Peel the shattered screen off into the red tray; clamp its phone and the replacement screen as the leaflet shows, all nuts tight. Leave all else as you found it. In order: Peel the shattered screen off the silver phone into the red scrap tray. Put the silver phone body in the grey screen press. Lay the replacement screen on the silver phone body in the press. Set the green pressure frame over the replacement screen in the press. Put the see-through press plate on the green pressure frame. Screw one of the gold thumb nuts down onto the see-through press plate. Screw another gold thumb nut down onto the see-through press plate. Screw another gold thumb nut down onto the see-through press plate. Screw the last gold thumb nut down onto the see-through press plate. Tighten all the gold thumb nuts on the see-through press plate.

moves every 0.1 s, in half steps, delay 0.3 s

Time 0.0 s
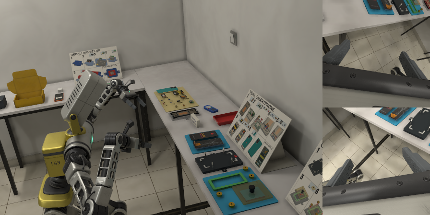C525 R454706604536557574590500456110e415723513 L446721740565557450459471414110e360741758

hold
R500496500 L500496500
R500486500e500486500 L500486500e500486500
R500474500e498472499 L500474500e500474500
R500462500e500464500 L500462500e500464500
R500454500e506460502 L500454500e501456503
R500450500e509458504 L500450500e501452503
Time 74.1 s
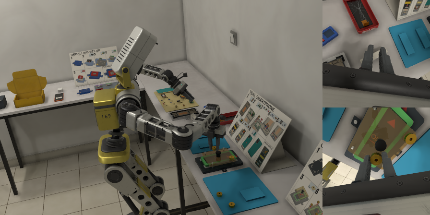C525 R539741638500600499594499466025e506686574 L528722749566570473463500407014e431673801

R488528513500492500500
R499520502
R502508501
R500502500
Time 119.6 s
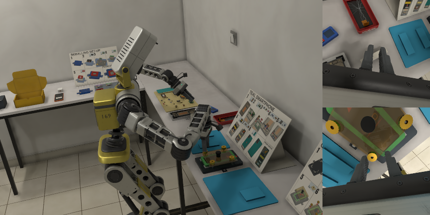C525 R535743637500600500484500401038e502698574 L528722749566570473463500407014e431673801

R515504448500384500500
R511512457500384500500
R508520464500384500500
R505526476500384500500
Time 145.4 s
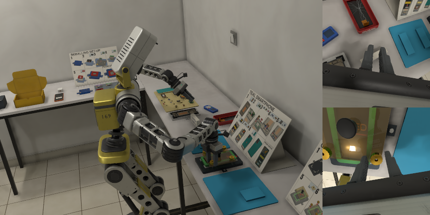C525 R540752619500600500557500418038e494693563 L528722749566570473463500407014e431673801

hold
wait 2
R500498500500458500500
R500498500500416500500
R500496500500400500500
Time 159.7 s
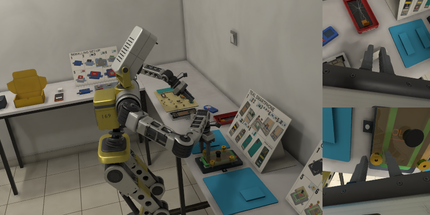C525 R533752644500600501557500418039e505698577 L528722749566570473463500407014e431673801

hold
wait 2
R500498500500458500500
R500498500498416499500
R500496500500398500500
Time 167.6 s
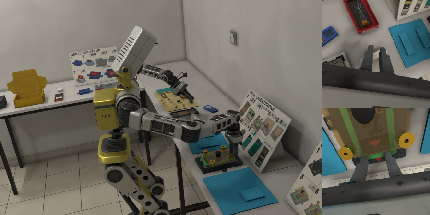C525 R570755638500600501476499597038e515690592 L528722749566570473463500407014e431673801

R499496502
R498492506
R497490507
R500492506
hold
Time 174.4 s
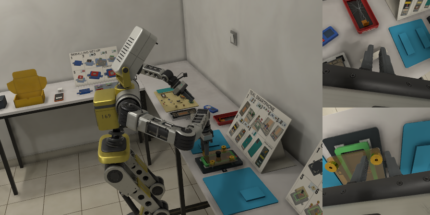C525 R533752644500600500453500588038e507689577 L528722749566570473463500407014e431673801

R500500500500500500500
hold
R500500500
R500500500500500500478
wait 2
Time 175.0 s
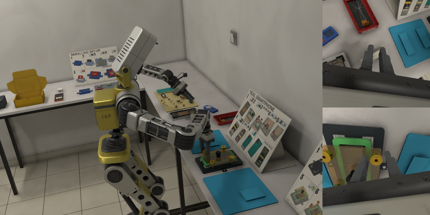C525 R534752644500600500449500586038e508689577 L528722749566570473463500407014e431673801

hold
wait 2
R500500500500548500500
R500500500500594500500e498504499
R500500500500610500500
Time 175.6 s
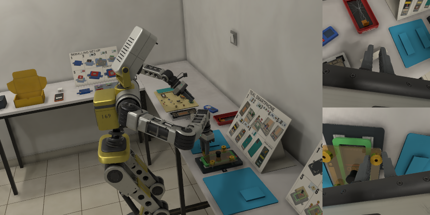C525 R534752644500600500449500586025e508689577 L528722749566570473463500407014e431673801

R500500500500612500500
R500500500500612500500
R500500500500612500500
R500500500500612500500
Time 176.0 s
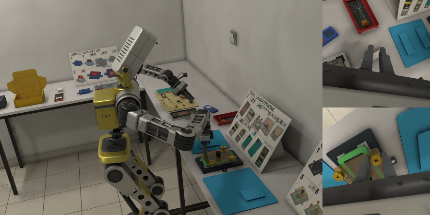C525 R534752644500600500523500597025e507690577 L528722749566570473463500407014e431673801

R500500500500612500500
R500500500500612500500
R500500500500612500500
R500500500500612500500
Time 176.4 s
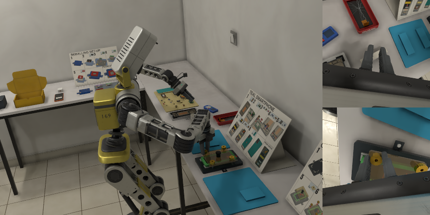C525 R534752644500600500592500538025e506693577 L528722749566570473463500407014e431673801

R500500500500612500500e498506499
R500500500500612500500
R500500500500612500500
R500500500500612500500
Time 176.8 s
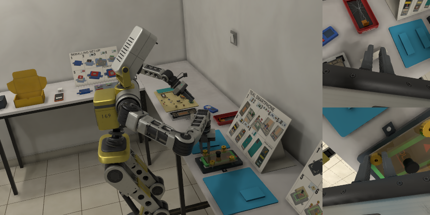C525 R534752644500600500594500467025e506695577 L528722749566570473463500407014e431673801

R500500500500612500500
R500500500500612500500
R500500500500612500500
R500500500500612500500
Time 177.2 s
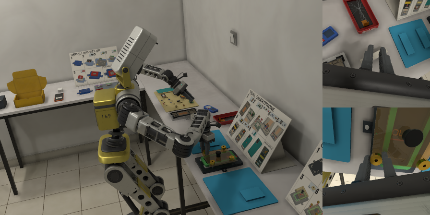C525 R534752644500600500538500407025e505698578 L528722749566570473463500407014e431673801

R500500500500612500500
R500498500500612500500
R500498500500612500500
R500498500500612500500
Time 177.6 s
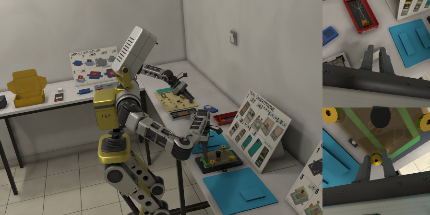C525 R534752644500600500456500410025e503702578 L528722749566570473463500407014e431673801

R500498500500604500500
R500498500500564500500
R500498500500522500500
R500498500500504500500
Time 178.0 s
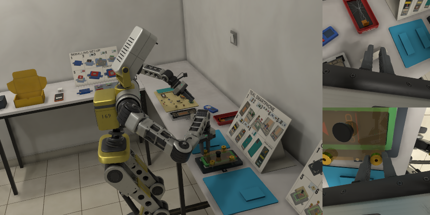C525 R534752644500600500404500470025e502706580 L528722749566570473463500407014e431673801

hold
R500498500500502500500
R500498500500518500500
R500498500500534500500
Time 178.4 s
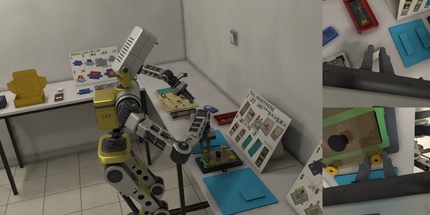C525 R534752644500600500402500480025e502707580 L528722749566570473463500407014e431673801

R500498500500526500500
hold
hold
hold
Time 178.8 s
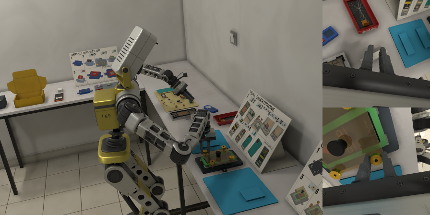C525 R534752644500600500400500497025e502708580 L528722749566570473463500407014e431673801

hold
hold
R500496500
hold
hold
R500496500500500500513
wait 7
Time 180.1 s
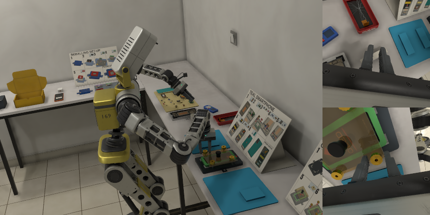C525 R534751644500600500400500497038e502707580 L528722749566570473463500407014e431673801

hold
hold
R500504500
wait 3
R500500500500452500500
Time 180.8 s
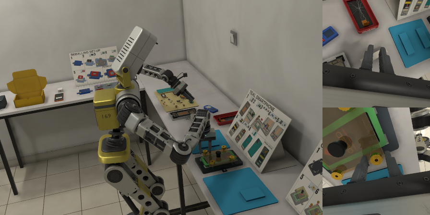C525 R534752644500600500400500497038e502708580 L528722749566570473463500407014e431673801

R500500500500404500500
R500498500500386500500
R498500499500384500500
R500500500500384500500
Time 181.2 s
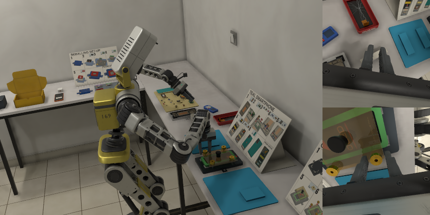C525 R534752644500600500411500453038e502706580 L528722749566570473463500407014e431673801

R500500500500384500500
R500500500500384500500e507476494
R500500500500384500500
R500500500500386500500
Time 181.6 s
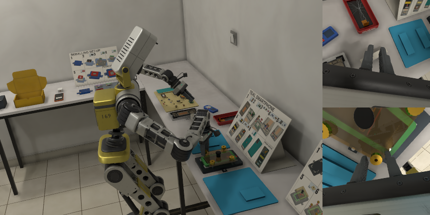C525 R533752644500600500468500405038e504702579 L528722749566570473463500407014e431673801

R500500500500386500500
R500498500500384500500
R500500500500384500500
R501500498500384500500
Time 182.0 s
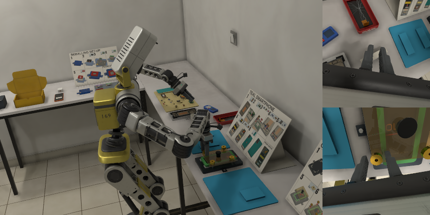C525 R533752644500600500552500414038e505698578 L528722749566570473463500407014e431673801

R500500500500384500500
R500500500500384500500
R500500500500384500500
R500500500500384500500
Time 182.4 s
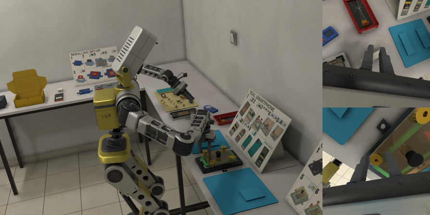C525 R533752644500600500599500485038e506695577 L528722749566570473463500407014e431673801

R500500500500384500500
R500500500499384502500
R500500500500386500500
R500500500500386500500
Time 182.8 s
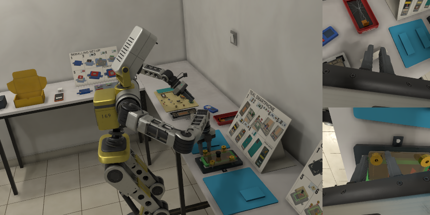C525 R533752644500600500568500574038e506692577 L528722749566570473463500407014e431673801

R500500500500384500500
R500498500500384500500
R500500500500392500500
R500500500500432500500
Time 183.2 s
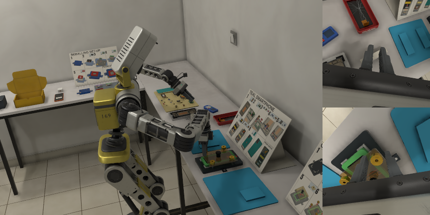C525 R533752644500600500499500600038e507690577 L528722749566570473463500407014e431673801

R502500501500476500500
R500500500
hold
R500500500500500500478
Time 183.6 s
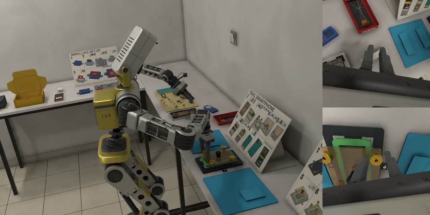C525 R534752644500600500449500586038e507688577 L528722749566570473463500407014e431673801

hold
hold
hold
R500500500
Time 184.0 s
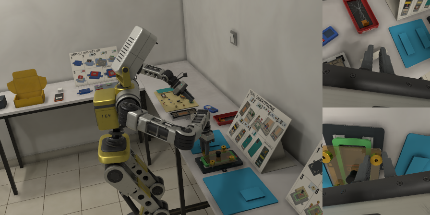C525 R533752644500600500449500586025e507689577 L528722749566570473463500407014e431673801

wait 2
R500500500500546500500
R500500500500594500500e500502500
R500500500500612500500
R500500500500612500500
R500500500500612500500
R500500500500612500500
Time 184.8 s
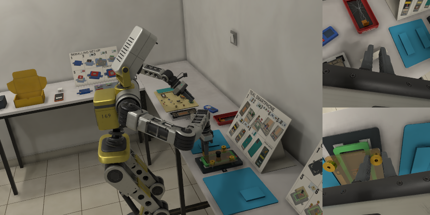C525 R533752644500600500491500600025e507689577 L528722749566570473463500407014e431673801

R500500500500612500500
R500500500500612500500
R500500500500612500500
R500500500500612500500
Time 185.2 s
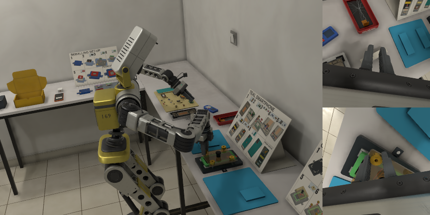C525 R533752644500600500568500573025e507692577 L528722749566570473463500407014e431673801

R500500500500612500500
R500500500500612500500
R498500499502612501500
R498500499502612501500e496506499
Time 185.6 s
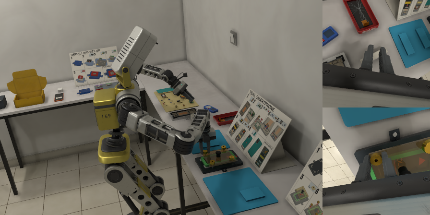C525 R534752644500600500600500498025e506695578 L528722749566570473463500407014e431673801

R498498499500612500500
R500498500500612500500
R502500501500612500500
R500500500500614500500
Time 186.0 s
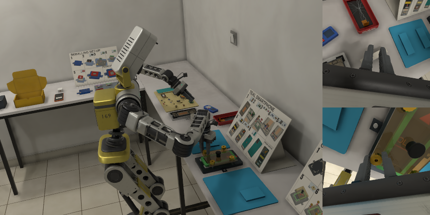C525 R533752644500600500565500424026e505697577 L528722749566570473463500407014e431673801

R500500500500614500500
R500500500500614500500
R500500500502614501500
R500500500502614501500
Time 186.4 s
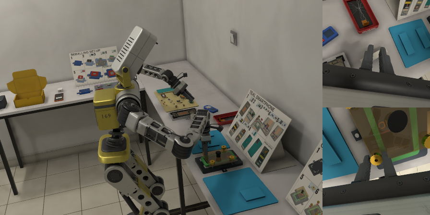C525 R533752644500600500488500401026e504701578 L528722749566570473463500407014e431673801

R500500500500612500500
R500500500500606500500
R500500500500568500500
hold
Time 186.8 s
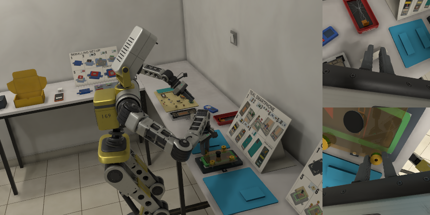C525 R534752644500600500418500443026e503705579 L528722749566570473463500407014e431673801

hold
R500500500500502500500
R500500500500502500513
hold
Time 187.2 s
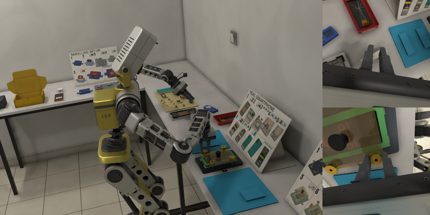C525 R534752644500600500402500479025e502706580 L528722749566570473463500407014e431673801

hold
hold
hold
hold
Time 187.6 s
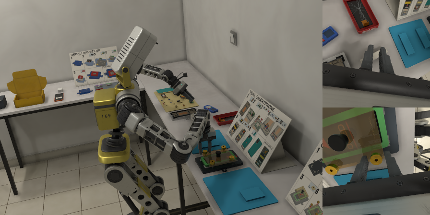C525 R534752644500600500402500480038e502706580 L528722749566570473463500407014e431673801

R500486500500452500500
R500468496500404500500
R505456478500386500500
R510454459500384500500
R515470441500386500500
R518490429500388500500
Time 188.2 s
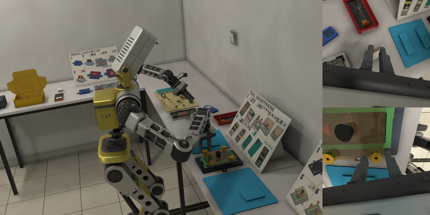C525 R534747643500600500421500439038e503701577 L528722749566570473463500407014e431673801

R517500427500386500500
R516504433500384500500
R513516447500384500500
R509530461500384500500
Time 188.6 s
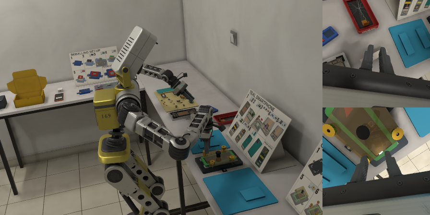C525 R537742630500600500494500400038e498694567 L528722749566570473463500407014e431673801

R507536477500384500500
R504532491500384500500
R501526498500390500500e501494498
R500518500501402498500
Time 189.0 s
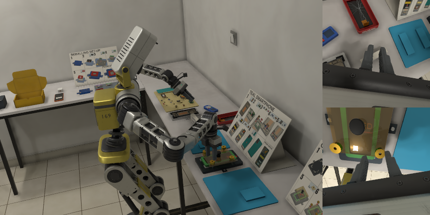C525 R539747619500600500573500431038e494693563 L528722749566570473463500407014e431673801

R500510500501438498500
hold
R500500500500496500500
hold
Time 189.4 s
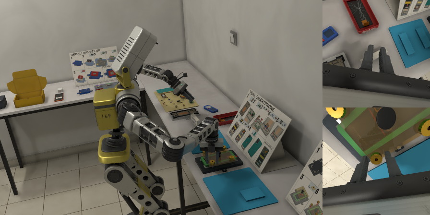C525 R540752619500600500600500500038e494692563 L528722749566570473463500407014e431673801

hold
R500500500500502500478
hold
hold
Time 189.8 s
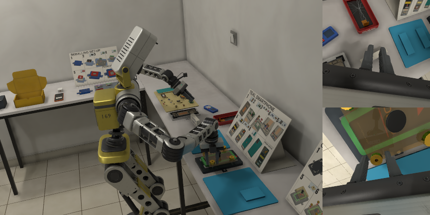C525 R540752619500600500600500505038e494692563 L528722749566570473463500407014e431673801

hold
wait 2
R500500500500544500500
R500500500500590500500
R500500500500608500500
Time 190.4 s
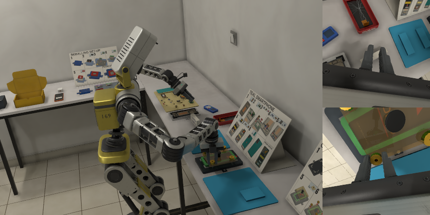C525 R540752619500600500600500504025e494692563 L528722749566570473463500407014e431673801

R500500500500610500500
R500500500500610500500
R500500500500610500500
R500500500500610500500
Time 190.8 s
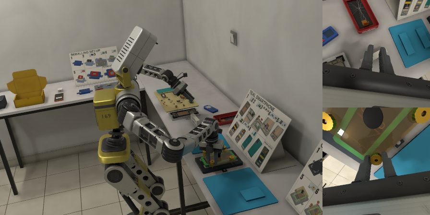C525 R540752619500600500583500444025e494694563 L528722749566570473463500407014e431673801

R500500500502610501500
R500500500502610501500
R500500500500612500500
R500500500500612500500e499504502
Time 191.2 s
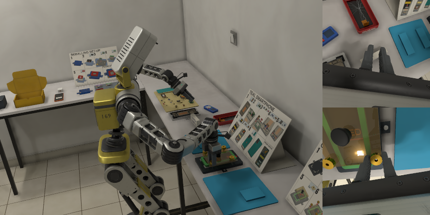C525 R540752619500600500516500401025e493696563 L528722749566570473463500407014e431673801

R500500500500610500500
R500500500500610500500
R500500500502610501500
R500500500502612501500
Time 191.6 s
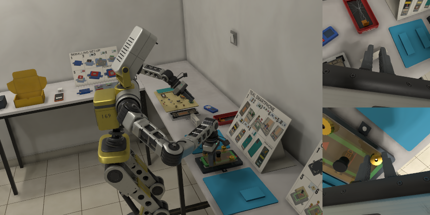C525 R540752619500600500438500422025e493698564 L528722749566570473463500407014e431673801

R500500500500604500500
R500500500500566500500
R500500500500526500500
hold
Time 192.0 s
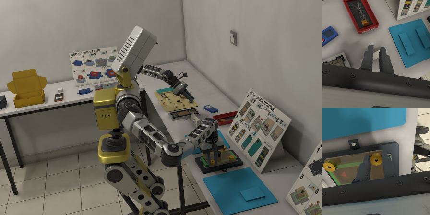C525 R540752619500600500400500491026e492700564 L528722749566570473463500407014e431673801

hold
R500500500500518500500
R500500500500534500500
R500500500500526500500
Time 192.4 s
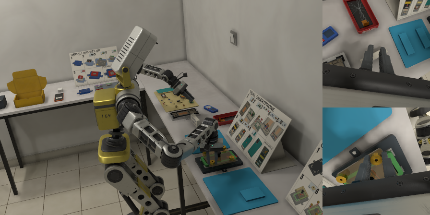C525 R540752619500600500401500512025e492701564 L528722749566570473463500407014e431673801

R500500500500512500500
hold
hold
R498500499500502500513
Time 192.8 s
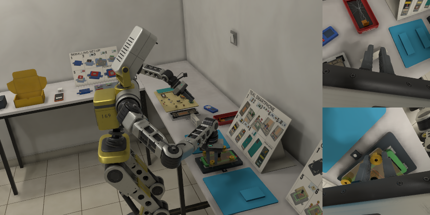C525 R540752619500600500404500527025e492701565 L528722749566570473463500407014e431673801

hold
hold
hold
hold
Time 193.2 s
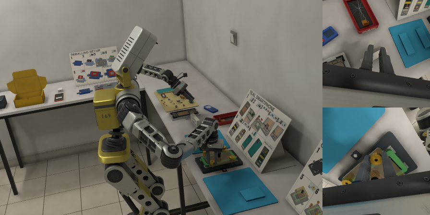C525 R540752619500600500404500528038e492701565 L528722749566570473463500407014e431673801

hold
R500488500500452500500
R502474501500402500500
R514460503500384500500
R527454507500384500500
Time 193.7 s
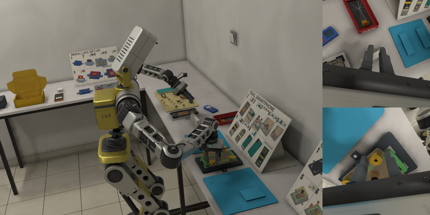C525 R539751619500600500401500515038e492701564 L528722749566570473463500407014e431673801

R547466512500384500500
R560484516498384499500
R567496516500384500500
R565500515500384500500
